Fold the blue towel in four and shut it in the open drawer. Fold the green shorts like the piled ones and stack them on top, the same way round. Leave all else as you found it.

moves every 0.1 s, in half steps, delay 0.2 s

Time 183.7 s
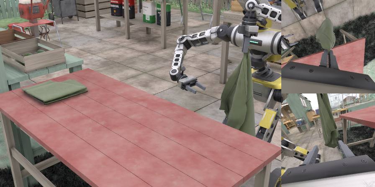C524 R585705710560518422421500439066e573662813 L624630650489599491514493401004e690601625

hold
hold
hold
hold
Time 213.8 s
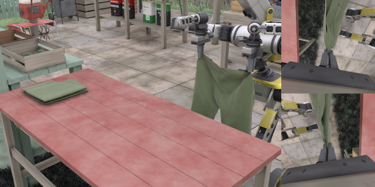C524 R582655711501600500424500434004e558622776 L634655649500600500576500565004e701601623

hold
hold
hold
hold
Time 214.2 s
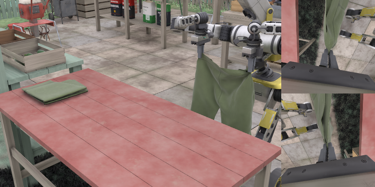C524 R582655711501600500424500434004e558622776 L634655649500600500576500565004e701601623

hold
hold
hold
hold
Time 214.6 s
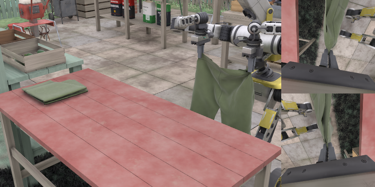C524 R582655711501600500424500434004e558622776 L634655649500600500576500565004e701601623

hold
hold
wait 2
R498500501
Re502490506
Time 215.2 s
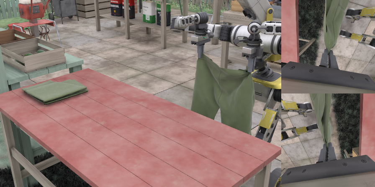C524 R582655711501600500424500434004e558622776 L634655649500600500576500565004e701601623

hold
R500498503e503486507
hold
hold
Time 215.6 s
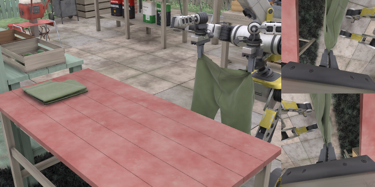C524 R582655712500600500424500434004e558620777 L634655649500600500576500565004e701600623

hold
hold
hold
hold
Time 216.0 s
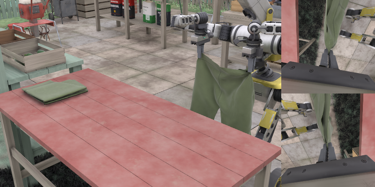C524 R582655712501600500424500434004e558620777 L634655649500600500576500565004e701601623

hold
hold
hold
hold
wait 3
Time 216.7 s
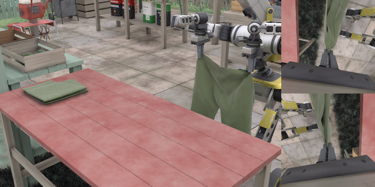C524 R582655712501600500424500434004e558620777 L634655649500600500576500565004e701601623

R493508495 L496508495
R490518490 L491520492
R487524487 L488524489
R486524489 L488524489
R486524489 L487526487e490506498
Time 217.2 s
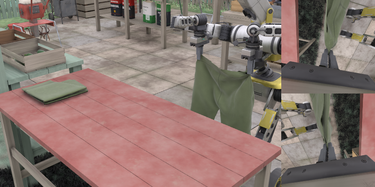C524 R580658710501600500425500434004e558622776 L632658647501600500576500565004e700602623

R484526487 L484526487e490506498
R482526484 L484526487501498502500e489510496
R483526483 L483528485e489510496
R482526484500502503500 L483528483
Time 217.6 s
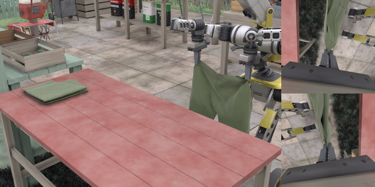C524 R576664707501600500425501434004e557624775 L629664645500600500575500566004e697604622

R479526484 L483528483
R479526481500500500500 L481526482
R479528481 L481526482
R478528482 L479526481
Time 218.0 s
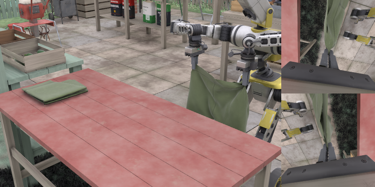C524 R572670703500600500424500435004e557627773 L625670641500600500575500566004e694607621

R476526480 L479528481
R477524478 L478526479
R477524478 L478526479
R475524479 L475524479
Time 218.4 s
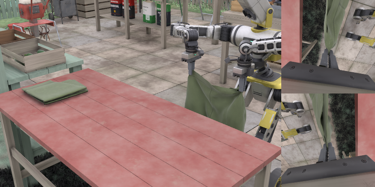C524 R567676699500600500424500435004e556630769 L620677637500600500575500566004e690610620

R474524477 L474522477
R474524477 L474522477e477508503
R474524477e502500483 L476524476
R473522476e502502478 L474522477
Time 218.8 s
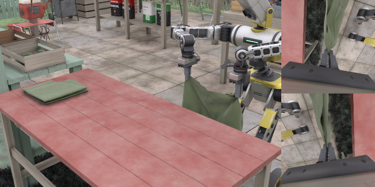C524 R561682694500600500424500435004e557633765 L614682632500600501575500566004e684613621

R471520474 L473522476
R471522474 L471522474
R470520475 L471518474
R471518474 L473516476
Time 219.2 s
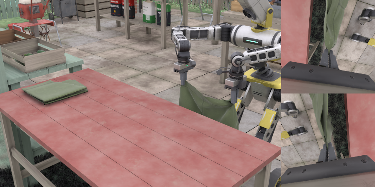C524 R555687688500600500424501435004e557634760 L608687626500600501575500566004e679617621

R473518476 L473516476
R473516476 L471514474
R470512475 L471512474
R470510475 L473510476
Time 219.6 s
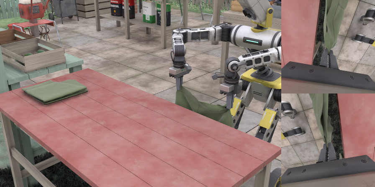C524 R548691683500600501424501435004e558636754 L602691621500600501575500566004e673621623

R473508476498500501500 L474508477
R474506477 L474506477
R474506477 L474506477
R475506479 L477506478
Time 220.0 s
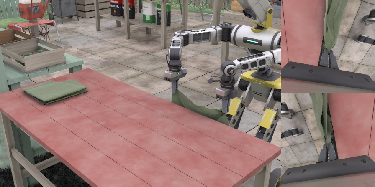C524 R542693677500600500424500435004e560638747 L596693615500600501575500566004e666625625

R477504478 L477504478
R478504479 L476504480
R476504480 L476502480
R476502480 L479502481
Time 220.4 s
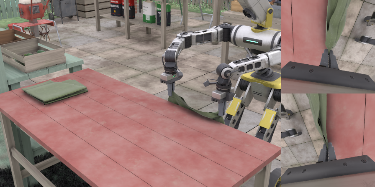C524 R537695673500600500424500435004e564639739 L591695611500600501575500566004e660629629

R481500482 L481500482
R488500489 L488500489
hold
R500498500500500503500
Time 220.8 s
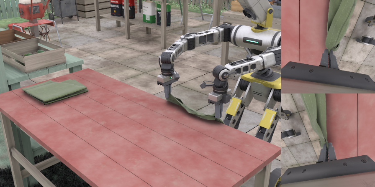C524 R533695669501600500424501435004e568639732 L587695607500600501575499566004e653632634

hold
hold
hold
B503500500
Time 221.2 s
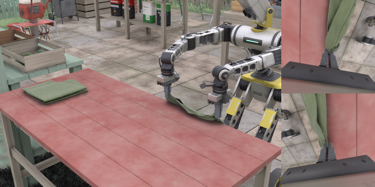C524 R533695669499600500424500435004e567639733 L587695607500600501575500566004e653632634

B512500500
B525500500
B538500500
B548500500
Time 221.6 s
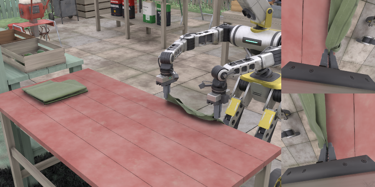C524 R529695666499600500424499435004e563639729 L583695604500600500575500566004e650632630

B555500500
B560500500
B561500500
B558500500
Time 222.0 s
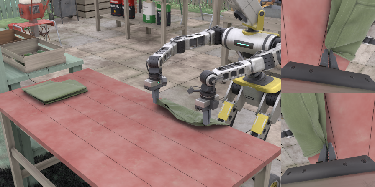C524 R511695650499600500424500435004e546639714 L565695588500600501575500566004e632632615

B553500500
R500500500 B545500500
B534500500
B521500500
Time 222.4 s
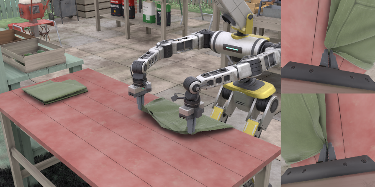C524 R493695634500600500424500435004e528639698 L547695572500600501575499566004e614632599

hold
hold
hold
hold
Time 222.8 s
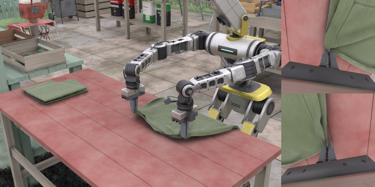C524 R489695631499600500424500435004e524639694 L543695569500600501575500566004e610632596

hold
hold
L500498500
hold
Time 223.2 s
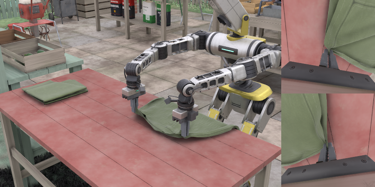C524 R489695631499600500424500435004e524639694 L543695569500600501575500566004e610632596

hold
hold
hold
hold
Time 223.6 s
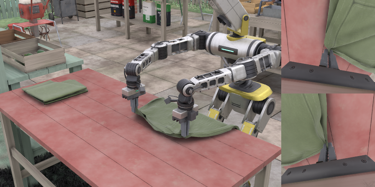C524 R489695631499600500424500435004e524639694 L543695569500600501575500566004e610632596

hold
hold
hold
hold
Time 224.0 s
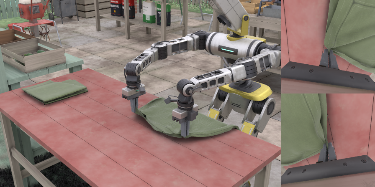C524 R489695631499600500424500435004e524639694 L543695569500600501575500566004e610632596

hold
hold
hold
hold
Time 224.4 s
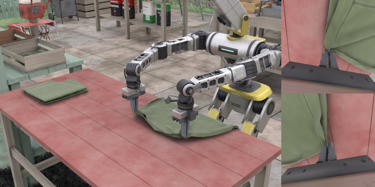C524 R489695631499600500424500435004e524639694 L543695569500600501575500566004e610632596

hold
hold
hold
hold
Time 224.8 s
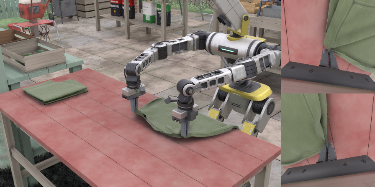C524 R489695631499600500424500435004e524639694 L543695569500600501575500566004e610632596

hold
hold
hold
hold
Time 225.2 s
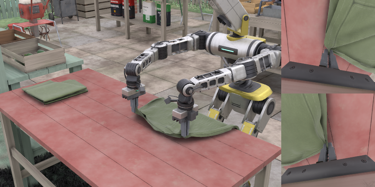C524 R489695631499600500424500435004e524639694 L543695569500600501575500566004e610632596

hold
hold
hold
B505500500
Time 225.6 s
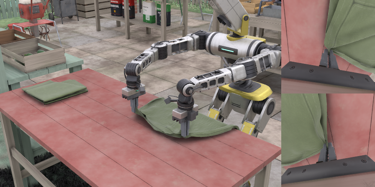C524 R489695631499600500424500435004e524639694 L543695569500600501575500566004e610632596

B516500500
B530500500
B543500500
B552500500
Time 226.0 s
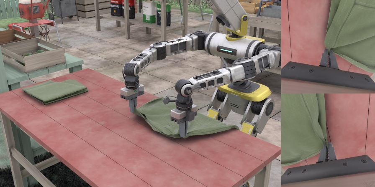C524 R484695627499600500424500435004e519639690 L538695565500600500575500566004e605632591

B558500500
B561500500
B560500500
B555500501
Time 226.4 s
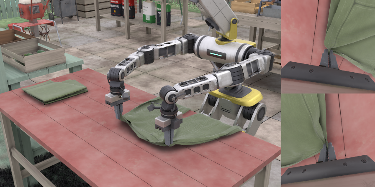C524 R465695610499600500424500435004e500639674 L520695548500600501575500566004e586632575

B547500501
B538500500
B526500500
B512500500
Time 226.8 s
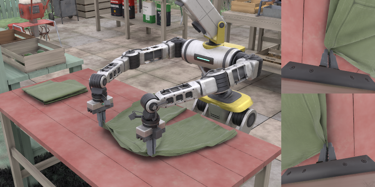C524 R449695596499600500424500435004e484639659 L503695534500600501575500566004e570632561

hold
hold
hold
hold
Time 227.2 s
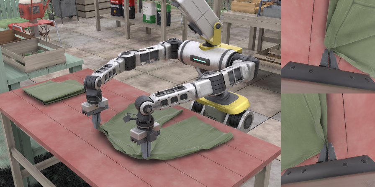C524 R447695594499600500424500434004e482639657 L501695532500600501575500566004e568632559

hold
L500498500
R501500502 L501498502
R505500503 L504500505 B503500500
R509500508 L509500508 B506500500
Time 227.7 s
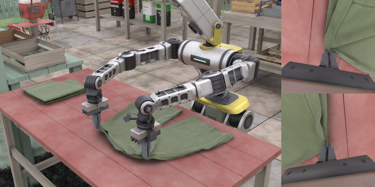C524 R447695594499600500424500434004e482639657 L501695532500600501575500566004e568632558

R510500510 L512500508 B508500500
R512500511 L513500510 B508500500
R513500513 L513500513 B509500500
R512500511 L512500511 B508500500
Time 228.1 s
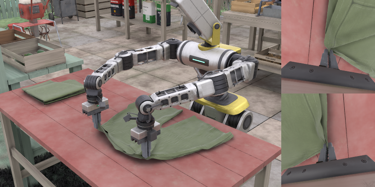C524 R447695594499600500424499435004e477639660 L501695532500600500575500566004e570630553

R509500508 L509500508 B507500500
R508500507 L507500505 B504500500
L503500503
hold
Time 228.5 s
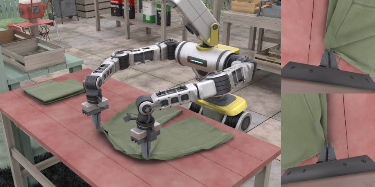C524 R447695594499600500424499435004e473639661 L501695532500600501575500566004e570629549

hold
hold
L500498500
hold
hold
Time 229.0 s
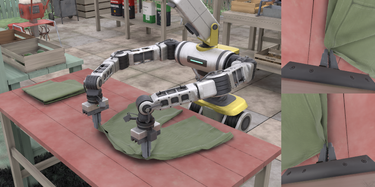C524 R447695594499600500424500435004e473639662 L501695532500600501575500566004e571629549

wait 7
L500498500
hold
hold
hold
hold
R497504497 L497504497
R493506495502500499500 L493508495502500499500
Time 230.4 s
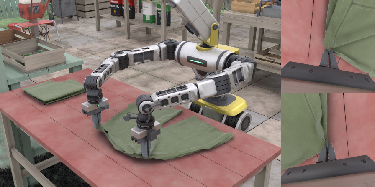C524 R447695594499600500424500435004e473639661 L501694532500600501575500566004e571629549

R492508493502500496500 L492510493502500496500
R492510493502500496500 L491510492502500496500
R491510492503500497500 L491512492
R491510492503500497500 L491512492503500497500
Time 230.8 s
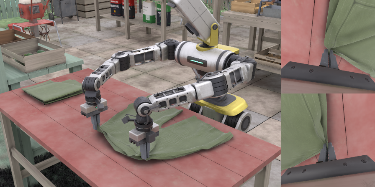C524 R446697593502600501424502434004e475640658 L500696531502600502575497566004e567631552

R491512492502500496500 L491510492502500496500
R491512492502500496500 L491512495502500496500
R492510493 L491510492
R495506494502500499500 L495508494502500499500
